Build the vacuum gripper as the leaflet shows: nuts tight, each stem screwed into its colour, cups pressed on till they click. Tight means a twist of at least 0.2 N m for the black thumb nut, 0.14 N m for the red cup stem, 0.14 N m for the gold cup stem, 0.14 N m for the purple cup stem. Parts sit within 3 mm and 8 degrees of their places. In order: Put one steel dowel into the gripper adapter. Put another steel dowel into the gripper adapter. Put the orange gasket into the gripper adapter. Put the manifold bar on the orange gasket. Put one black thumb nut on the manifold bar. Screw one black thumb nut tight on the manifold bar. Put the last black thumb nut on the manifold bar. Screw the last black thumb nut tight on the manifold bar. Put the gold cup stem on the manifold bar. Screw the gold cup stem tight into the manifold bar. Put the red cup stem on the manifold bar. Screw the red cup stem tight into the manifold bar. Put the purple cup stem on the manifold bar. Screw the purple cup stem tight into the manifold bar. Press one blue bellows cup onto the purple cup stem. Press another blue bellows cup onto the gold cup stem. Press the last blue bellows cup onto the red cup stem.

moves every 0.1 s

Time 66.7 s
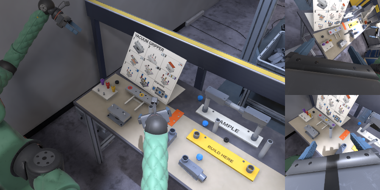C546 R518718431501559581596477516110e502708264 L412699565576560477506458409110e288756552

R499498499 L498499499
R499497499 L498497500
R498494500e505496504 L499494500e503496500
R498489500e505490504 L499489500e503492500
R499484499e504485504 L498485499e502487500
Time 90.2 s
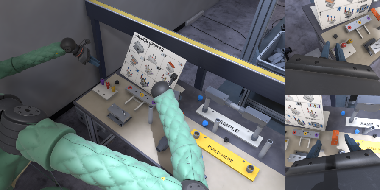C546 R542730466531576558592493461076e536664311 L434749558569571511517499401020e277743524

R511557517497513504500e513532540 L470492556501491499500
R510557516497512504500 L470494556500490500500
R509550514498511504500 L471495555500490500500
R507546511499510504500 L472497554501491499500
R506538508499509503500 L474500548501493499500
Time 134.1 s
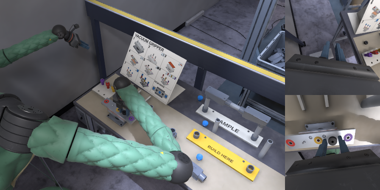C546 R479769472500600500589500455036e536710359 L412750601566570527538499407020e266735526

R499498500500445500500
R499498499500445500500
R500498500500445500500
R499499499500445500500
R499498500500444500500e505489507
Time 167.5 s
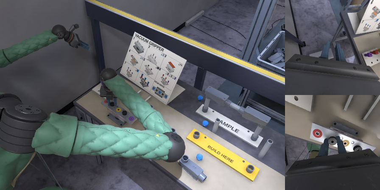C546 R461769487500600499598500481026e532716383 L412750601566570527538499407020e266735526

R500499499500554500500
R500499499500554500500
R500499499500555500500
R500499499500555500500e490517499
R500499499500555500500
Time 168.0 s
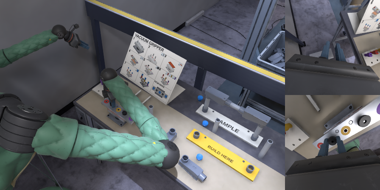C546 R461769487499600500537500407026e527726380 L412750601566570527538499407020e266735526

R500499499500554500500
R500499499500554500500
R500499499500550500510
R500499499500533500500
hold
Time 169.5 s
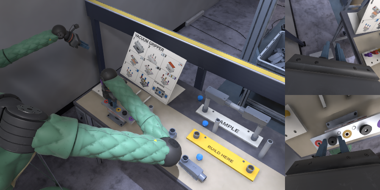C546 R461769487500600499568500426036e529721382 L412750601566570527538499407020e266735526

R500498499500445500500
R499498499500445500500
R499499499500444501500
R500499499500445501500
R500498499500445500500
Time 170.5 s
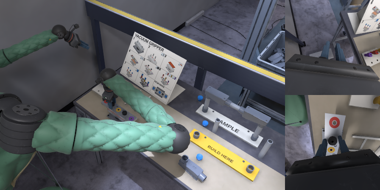C546 R461769487501600500536500593036e536704387 L412750601566570527538499407020e266735526

R499498500500444501500
R500499500500444500500
R500498500500444500500
R499498499500445500500
R499499499500446500500e503486508
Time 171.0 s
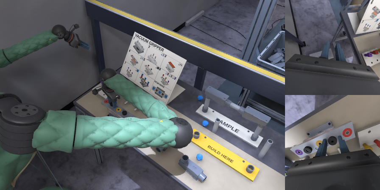C546 R461769488501600500430500572036e538698388 L412750601566570527538499407020e266735526

R500499499500446500500
R500498499500444500500
R499498499500449500500
R499498499500467500500
R499499499500488500500
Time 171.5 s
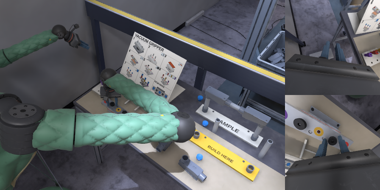C546 R461769488500600501400500494036e539691390 L412750601566570527538499407020e266735526

hold
R500499499500500500464
hold
hold
hold
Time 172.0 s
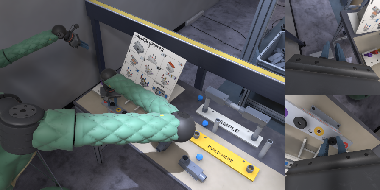C546 R461769487500600501400500490026e539691390 L412750601566570527538499407020e266735526

hold
hold
R500499499500523500500
R500499499500546500500
R500499499500555500500
R500499499500555500500e496512501
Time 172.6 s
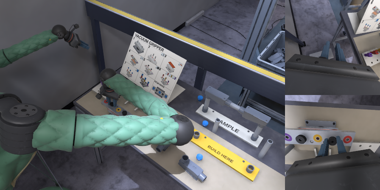C546 R461769487501600501414500550026e538695389 L412750601566570527538499407020e266735526

R500499499500556500500
R500499499500556500500
R500499499501555500500
R500499499501554500500
R500499499500556500500
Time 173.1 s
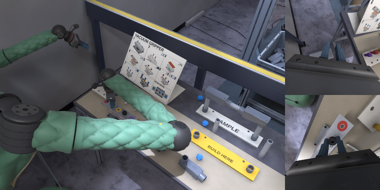C546 R461769487501600500488500599026e537702387 L412750601566570527538499407020e266735526

R500499499500555500500e496513500
R500499499501555500500
R500499499500555500500
R500499499500556500500
R500499499500555500500
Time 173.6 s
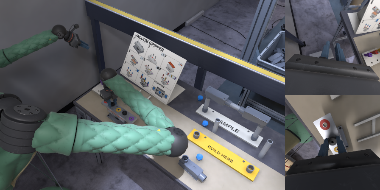C546 R461769488500600499584501554026e534710385 L412750601566570527538499407020e266735526

R500499499500555500500
R500499499500555499500
R500499499500556499500
R500499499500555500500e493515499
R500499499500555500500
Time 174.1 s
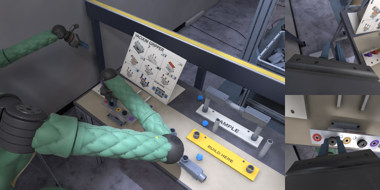C546 R461769488499600499590500456026e531718382 L412750601566570527538499407020e266735526

R500499499500555499500
R499499499500555500500
R499499499500555500500
R499499499500556500500
R499499499500555500500
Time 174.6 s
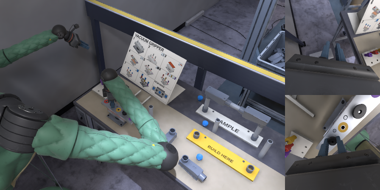C546 R461769488499600500510500400026e526728380 L412750601566570527538499407020e266735526

R499499499500555500500
R499499499500551500510e488518500
R500499499500532500500
hold
hold
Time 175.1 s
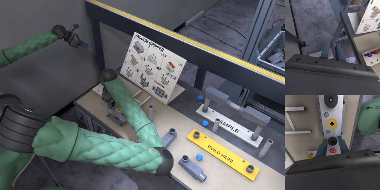C546 R461769487499600501452500412036e522735378 L412750601566570527538499407020e266735526

R499499499500496500500
R499498499500477500500
R499498499500457500500
R500498499500447500500
R500499499500445500500
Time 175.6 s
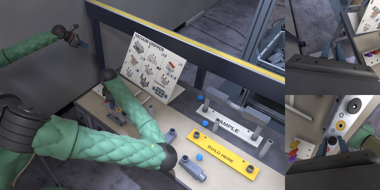C546 R461769487499600500513500401036e525729380 L412750601566570527538499407020e266735526

R500499499500446500500
R500498499500445500500
R500498499500444500500
R500498499500445500500
R500499499500445500500
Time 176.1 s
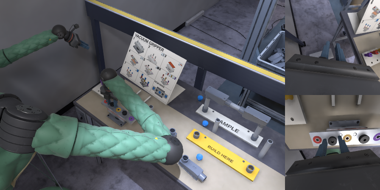C546 R461769487500600499591500459036e530719382 L412750601566570527538499407020e266735526

R500499499500445500500
R499499499500445501500e507482509
R499498499500446501500
R500498499500445500500
R500498499500445500500
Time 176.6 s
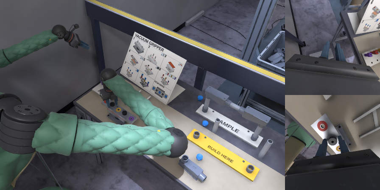C546 R461769487501600499582500557036e534710385 L412750601566570527538499407020e266735526

R500498499500445500500
R500499499500445500500
R500499499500445500500
R499498500500445500500
R499498500500445500500
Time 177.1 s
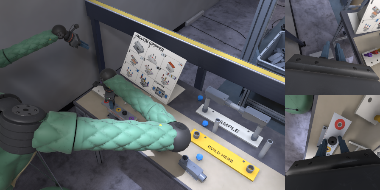C546 R461769487501600500495500600036e536703387 L412750601566570527538499407020e266735526

R500499499500445500500e503486508
R500499499500445501500
R500498499500445500500
R499498499500445500500
R499498499500446500500
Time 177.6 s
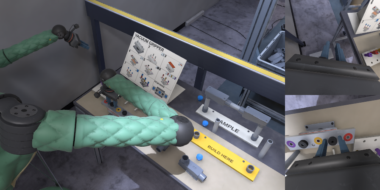C546 R461769487501600501418500557036e538696389 L412750601566570527538499407020e266735526

R499498500500445500500
R500499499500449500500
R500499499500467500500e501491507
R500499499500488500500
hold
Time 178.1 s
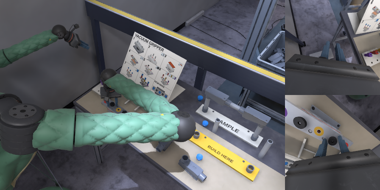C546 R461769487500600501400500490036e539691391 L412750601566570527538499407020e266736526

R499498499500500500464
hold
hold
R500499499
hold
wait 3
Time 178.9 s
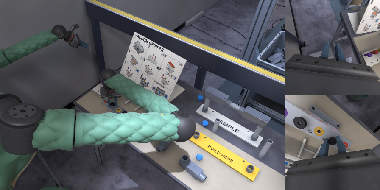C546 R461769488500600501401500490026e539691391 L412750601566570527538499407020e266736526

R500499499500523500500
R500499499500546500500
R500499499500555500500
R500499499500556500500
R500499499500555500500
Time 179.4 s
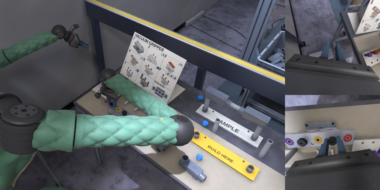C546 R461769488500600501420500560026e538696389 L412750601566570527538499407020e266736526

R500499499500554500500
R500499499500555500500e495513501
R500499499500555500500
R500499499500555500500
R500499499500556500500
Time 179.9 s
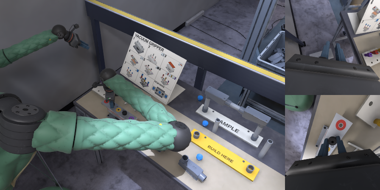C546 R461769488501600500508500600026e536703387 L412750601566570527538499407020e266735526

R500499499500555500500
R500499499500554500500e495513500
R500499499500555500500
R500499499500556500500
R500499499500555500500
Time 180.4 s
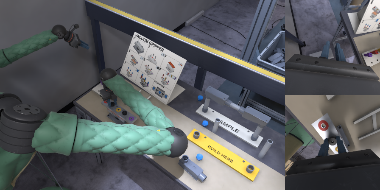C546 R461769488501600499589500545026e534711385 L412750601566570527538499407020e266735526

R500499499500556500500
R500499499500554500500
R500499499500555500500
R500499499500555500500e493516499
R499499499500556500500
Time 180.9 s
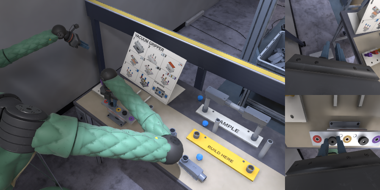C546 R461769488500600499584500446026e530719382 L412750601566570527538499407020e266735526

R499499499500554500500
R499499499500556500500
R499499499500556500500
R499499499500555500500
R499499499500554500500
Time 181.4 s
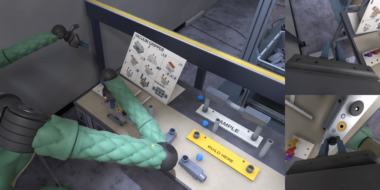C546 R461769488499600500500500400026e525729379 L412750601566570527538499407020e266735526

R500499499500552500510e488518500
R500499499500534500500
hold
hold
R499499499500496500500
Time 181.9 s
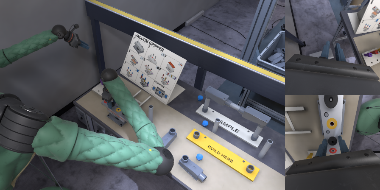C546 R461769487499600500452500412036e522734378 L412750601566570527538499407020e266735526

R499499499500477500500
R499499499500457500500
R500498499500447500500
R500498499500445500500
R500499499500445500500
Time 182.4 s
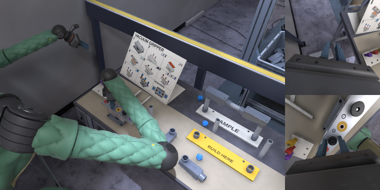C546 R461769487499600500512500401036e526727380 L412750601566570527538499407020e266735526

R500499499500444500500
R500498499500445500500
R500498499500445501500
R500498499500445501500
R500498499501446500500e507482508
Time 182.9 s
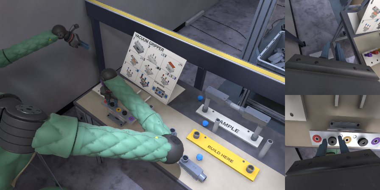C546 R461770487500600499595500468036e531718383 L412750601566570527538499407020e266735526

R499498499501445500500
R499499499500444500500
R500499499500445500500
R500499499500445500500
R500498499500446500500
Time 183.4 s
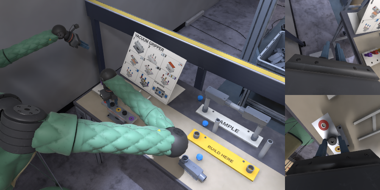C546 R461770487501600500577500564036e535709385 L412750601566570527538499407020e266735526

R500498499500445500500
R500498499500445500500
R499499499499444500500
R499499500499444500500e504486509
R499499500500445500500
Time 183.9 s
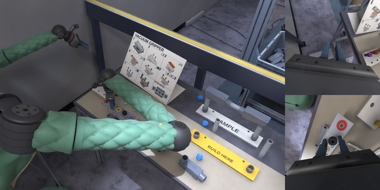C546 R461770487501600500485500599036e537701388 L412750601566570527538499407020e266735526

R500498499500445500500
R500498499500445500500
R499498499500445501500
R499499499500445500500
R500499499500445500500e502486509
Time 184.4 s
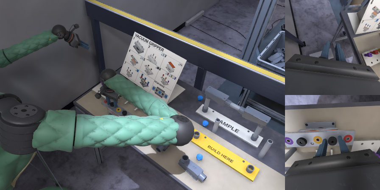C546 R461769487500600501408500540036e539695389 L412750601566570527538499407020e266735526

R500499499500447500500
R500498500500468500500
R499498499500488500500
hold
R500499499500500500464
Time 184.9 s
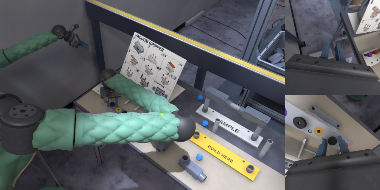C546 R461769488500600501401500490036e539691391 L412750601566570527538499407020e266736526

R500499499
hold
hold
hold
hold
R500499499500523500500
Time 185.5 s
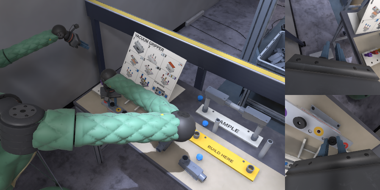C546 R461769488500600501400500494026e539691391 L412750601566570527538499407020e266736526

R500499499500546500500
R500499499500554500500
R500499499500555500500
R500499499500555500500
R500499499499556500500e496512502
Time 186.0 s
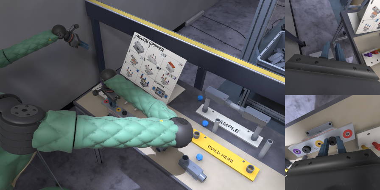C546 R461770488500600501442500581026e538698388 L412750601566570527538499407020e266736526

R500499499499554500500
R500499499500554500500
R500499499500555500500
R500499499500556500500
R500499499500556500500
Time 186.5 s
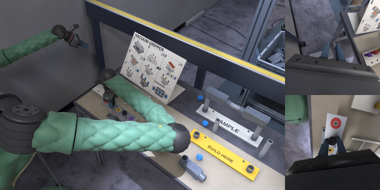C546 R461770488500600500538500592026e536704386 L412750601566570527538499407020e266736526

R500499499500556500500
R500499499500555500500e494513501
R500499499499555500500
R500499499499554500500
R500499499500555500500
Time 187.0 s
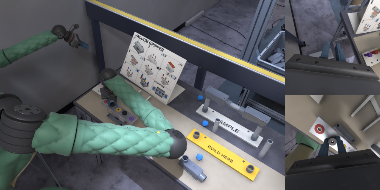C546 R461770487500600499599500515026e533712384 L412750601566570527538499407020e266735526

R500499499500555500500
R500499499500555500500
R500499499500555500500
R500499499500556500500
R500499499500555500500
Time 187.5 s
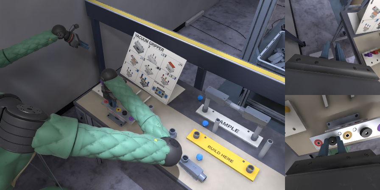C546 R461770487499600500565500424026e529721381 L412750601566570527538499407020e266735526

R500499499500555500500e490517500
R500499499500555500500
R500499499500555500500
R500499499500556500500
R500499499500552500510
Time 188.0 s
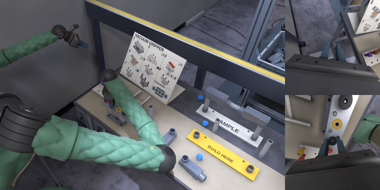C546 R461770488499600501479500402026e524731379 L412750601566570527538499407020e266735526

R500499499500533500500
R500499499500512500500
R499499499
R499499499500496500500
R499499499500477500500
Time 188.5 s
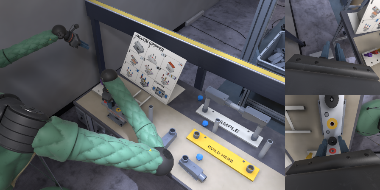C546 R461770487499600501457500410036e522734378 L412750601566570527538499407020e266735526

R500498499500457500500
R500498499500447500500e512478510
R500499499500445500500
R500499499500444500500
R499498499500445500500
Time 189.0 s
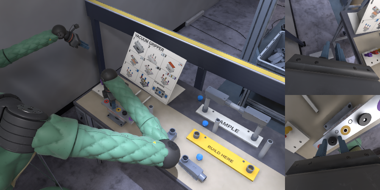C546 R461770488499600499551500414036e528724381 L412750601566570527538499407020e266735526

R500498499500444500500
R500498499500446500500
R500499499500446500500
R499498499500446501500
R499498499500445501500
